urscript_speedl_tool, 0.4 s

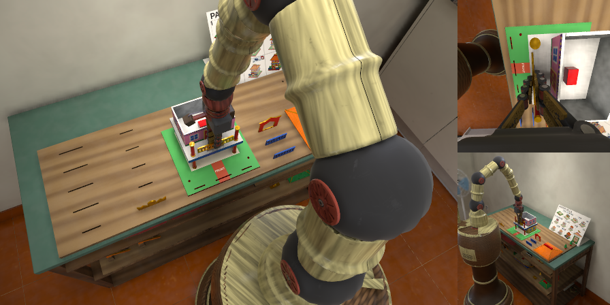R 7 837 482, 0 100 0, -42 0 91, 3. Base. Camera 984, 5 88 47, 100 -6 0

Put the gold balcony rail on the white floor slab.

speedl(in_tool([0.001, 0.003, 0.008, 0.00, 0.00, -0.01]), a=5)
rq_move(254)
set_base([0.000, 0.000, 0.000])
